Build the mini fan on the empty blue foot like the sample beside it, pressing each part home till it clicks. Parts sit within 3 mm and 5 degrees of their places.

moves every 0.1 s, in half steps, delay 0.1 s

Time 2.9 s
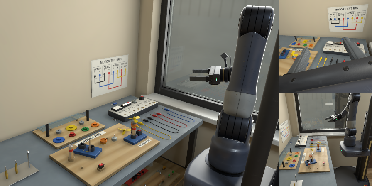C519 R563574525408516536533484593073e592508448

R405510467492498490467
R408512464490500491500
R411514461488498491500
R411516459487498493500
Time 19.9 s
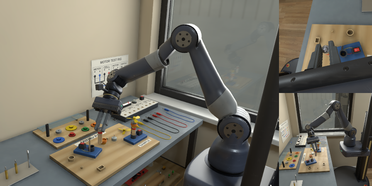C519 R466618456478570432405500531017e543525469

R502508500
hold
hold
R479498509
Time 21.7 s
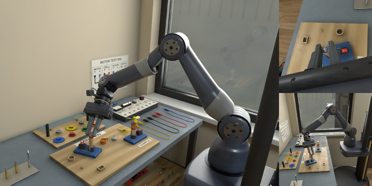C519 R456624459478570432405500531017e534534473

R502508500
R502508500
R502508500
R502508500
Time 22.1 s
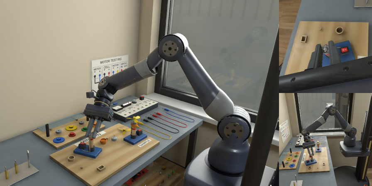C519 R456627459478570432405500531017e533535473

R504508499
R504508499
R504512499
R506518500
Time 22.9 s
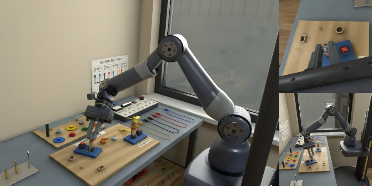C519 R456628459476568431405499531017e532535474

hold
hold
hold
R502498500
R502498500502500499512
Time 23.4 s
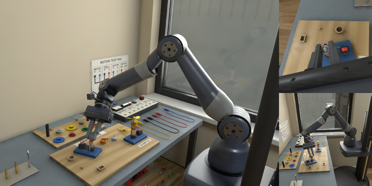C519 R456628459477569431405499531017e532535474

hold
hold
hold
hold
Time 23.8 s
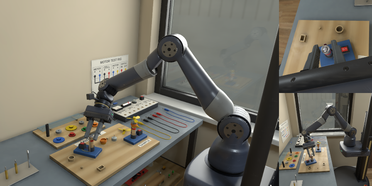C519 R456628459477570432405500531029e532535474

hold
R504480499500500500521
R505464503
R514468524500496500500
R524488550498494500500
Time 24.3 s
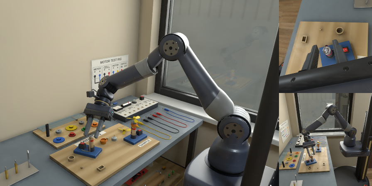C519 R457624460477570432405500531038e534533473

R533508566498494500500
R536526571500492500500
R531536564500492500500
R526540552500492500500
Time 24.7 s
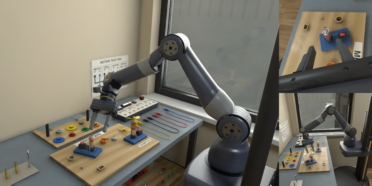C519 R463626473481569431404500526050e535536480

R520538536
R512530524
R508516510502498500500
hold
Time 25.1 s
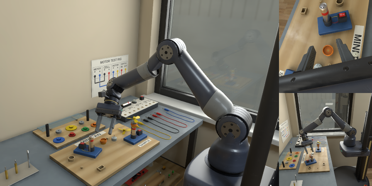C519 R466634481484569430403500523050e533541486

hold
hold
R500516492
R500534485
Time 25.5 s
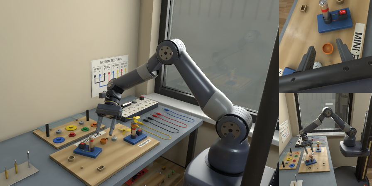C519 R467635482484570430402500522050e533541486

R499536487498500500500
R501528496
R502516500
hold
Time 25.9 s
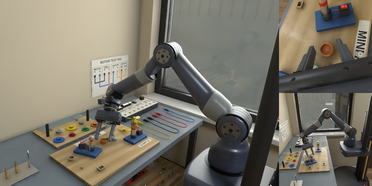C519 R466642479484569429402501522050e530545487

R502498499
hold
R502498499500500500460
R502498500500500500460
R502498500500500500460
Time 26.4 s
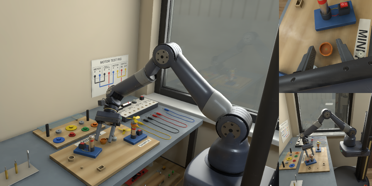C519 R466642479484569430402500522045e530545487

R502498500500500502464
hold
hold
hold
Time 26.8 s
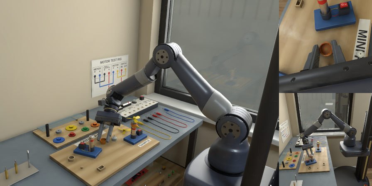C519 R466642480484569429402500522029e530545487

hold
R502492499
R502480499
R502460499
R503442497500504500500
R504426491500518500500
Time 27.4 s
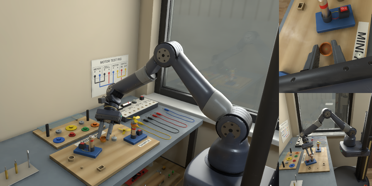C519 R466638479484569429402500522029e531543486

R503420486500536500500
R502428484500554500500
R503444482500566500500
R502456476500572500500
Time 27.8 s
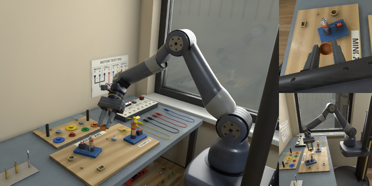C519 R466623477467569436411500546029e543529479

R504466470500570500500
R504484462500568500500
R506502460502560500500
R506514467502548500500
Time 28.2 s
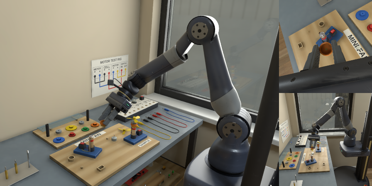C519 R466616470440569461446501584029e558517466

R506518477500534500500
R503512486500518500500
hold
hold
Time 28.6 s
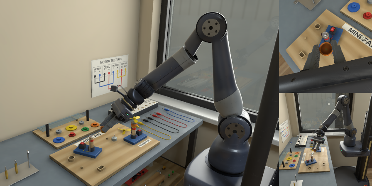C519 R467619465431569479470500596029e561514459

hold
R502500500
R498500500
R483500496
R465500491
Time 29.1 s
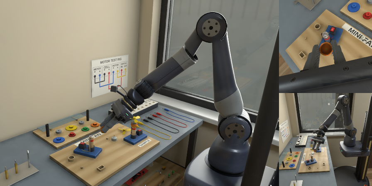C519 R467619465431570479470500595029e561514459

R458502487
R458504487
R465508491500502502500
R479510495
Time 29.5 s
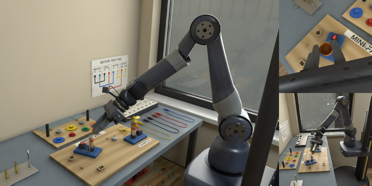C519 R459620462432570479470500595029e555517459

R490506498
hold
hold
hold
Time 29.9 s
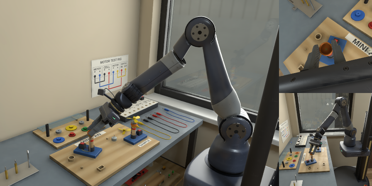C519 R455622461431569479471500596029e552518459

R504500501
R504504501
R502508500500498500500
R502508500
R501508502
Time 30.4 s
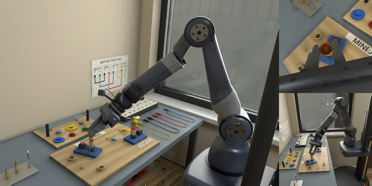C519 R455623461431569479470500596029e551518459

R502508500
R502510500
R504510501
R506512501
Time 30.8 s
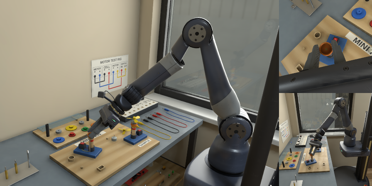C519 R455625461431569478470500595029e550519460

R506516500
R506520500
R506526500
R508530500
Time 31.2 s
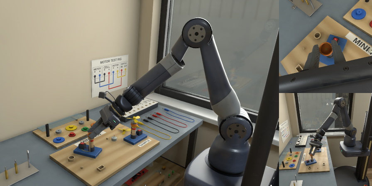C519 R455625461430568478470500595029e549519460

R502500500500500498500
R502500500501500496500
R502500500501500496500
hold
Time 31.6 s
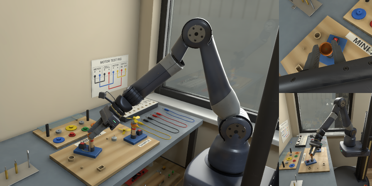C519 R455625461430568478470500595029e550519460

hold
hold
R502500500500500498512
hold
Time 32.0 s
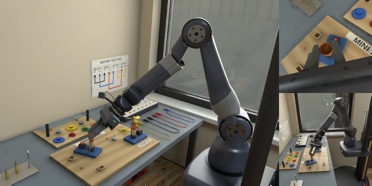C519 R455625461430568478470500595029e550519460

R502498500500502498500
hold
hold
hold
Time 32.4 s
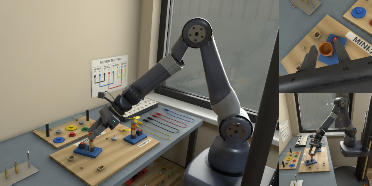C519 R455625461431569479471500596041e550519460

R502480500501498504500
R505462503502502507500
R520464520499524504500
R532476537496548499500
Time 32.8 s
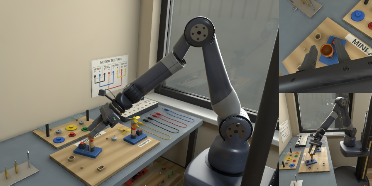C519 R456621462429568480471499596041e553518459

R536488546495564497500
R538498547495568497500
R533506539495562497500
R528508534496556499500
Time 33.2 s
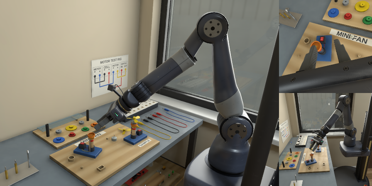C519 R463618470428569508513502599041e561514455

R527508532498556500500
R528512534498562500500
R532518537498570500500
R533524539500574500500
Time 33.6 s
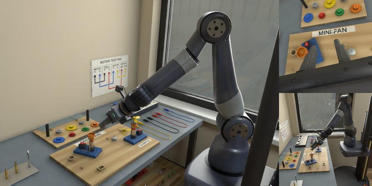C519 R469620477438570536554505584041e560514452

R532528535502572499500
R529534532507568498500
R526536527509560498500
R522536520507546498500
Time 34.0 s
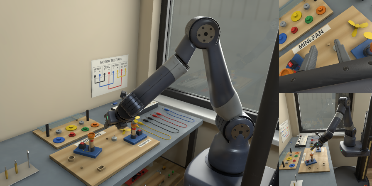C519 R475627485466570563589503545041e549519448

R515528514505532497500
R508514508504516499500
hold
hold
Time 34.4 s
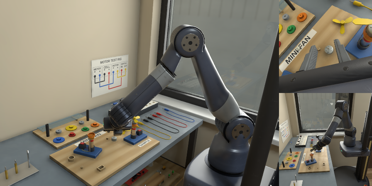C519 R478633488484567573598500521041e539525447

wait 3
R501500502
hold
hold
R500520508
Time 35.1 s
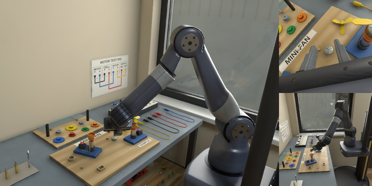C519 R478633488484567573598500521041e539525447

R498540516498500500500
R498544514
R500532506
R501518502
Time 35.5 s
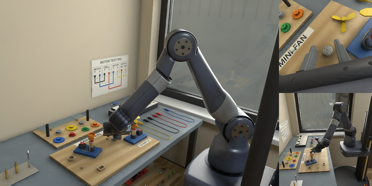C519 R478640490484567572598500521041e534529448

hold
hold
hold
R502498500500500500460
hold
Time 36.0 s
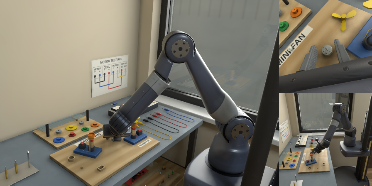C519 R478642490484567572598500521041e533530448

hold
hold
hold
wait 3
R502492500
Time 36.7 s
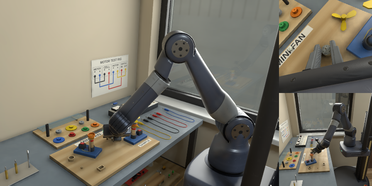C519 R478642490484567572598500521023e533530448

R502480499500498500500
R501462494500490500500
R497442487500478500500
R489424468500460500500
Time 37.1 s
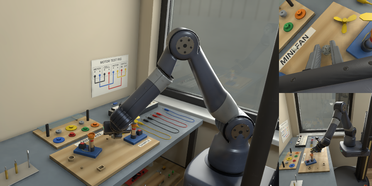C519 R477636489481567572596500526023e536528448

R480416449500444500500
R472426431500434500500
R466438415500430500500
R465460411500436500500
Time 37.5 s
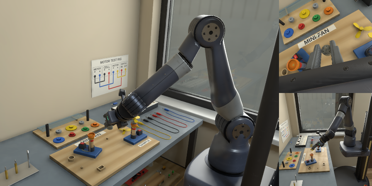C519 R472620477453567557577500564023e553517447

R465476411500444502500
R473494429500460502500
R481502452500476500500
R491504477
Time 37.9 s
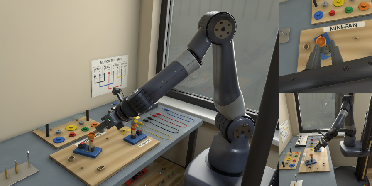C519 R465616460435567537549499587023e561514445

R498500493
hold
hold
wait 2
R480502513
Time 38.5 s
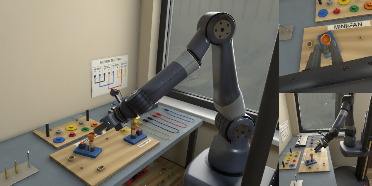C519 R464616458435567535547500588023e560514444

R461504525
R459510525
R471514517500498502500
R487508511
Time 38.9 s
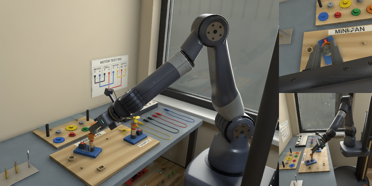C519 R458618461435567535547500588023e555516446

hold
R502498500
hold
hold
R502500499
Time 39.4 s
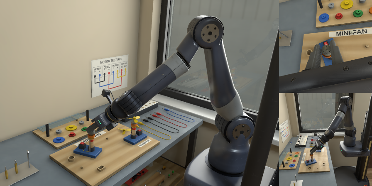C519 R456619463434567535547500588023e552517446

R502504499
R502508500
R502508500
R502504500
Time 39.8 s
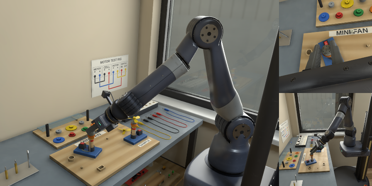C519 R456620462434567535547500588023e552518446

R504502501500500498500
hold
hold
hold
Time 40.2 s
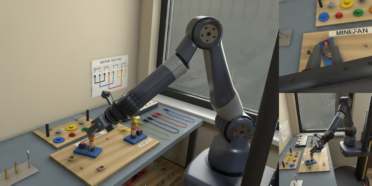C519 R456620462434567535547499588023e551518446

R504504501
R504506501
R504512501
R506516500
R508518500
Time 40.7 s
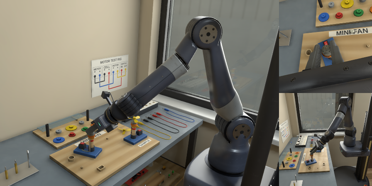C519 R455621463434566535547499588023e551518446

R502498500500500500500
R504498501499500498500
hold
hold
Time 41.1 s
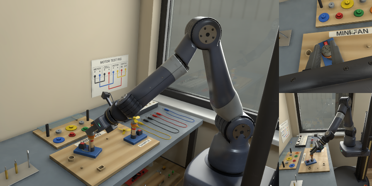C519 R455621463434566535547499588022e551518446

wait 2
R504500499
R504500499499500498500
R506502500
R506506500
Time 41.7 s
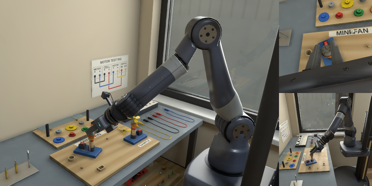C519 R455621463434567535547500588022e551518446

R506510500
R508516500
R509520498
R511524499
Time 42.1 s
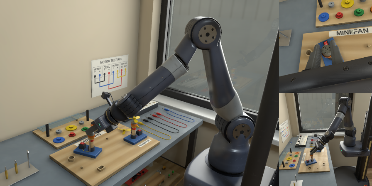C519 R455621463433566535547500588022e550518446

R511528499
R511530499
R502500500500500500500
R502500500499500496500
